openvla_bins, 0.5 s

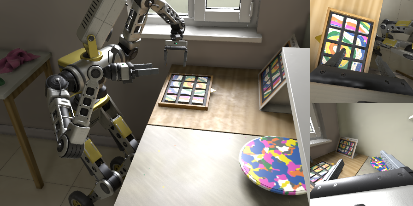R -11 -128 1218, 98 -10 18, 19 25 -95, 110. L 107 -208 1726, -5 99 15, -97 -8 22, 90. Base. Camera 946, -6 -83 -56

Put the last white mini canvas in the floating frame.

128 128 128 128 128 128 255 127 121 123 128 128 128 209 128 128 128
